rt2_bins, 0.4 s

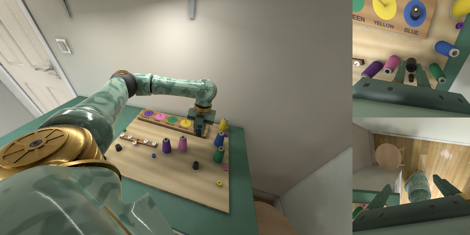R 388 -326 220, -1 0 -100, -65 -76 1, 110. L 496 300 125, 0 -1 -100, 43 -90 0, 25. Base. Head 48 39. Camera 139 64 545, 52 58 -63, 74 -67 0

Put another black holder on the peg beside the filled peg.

0 128 128 128 128 128 128 0 157 192 131 128 128 128 254 128 128 128 128 128
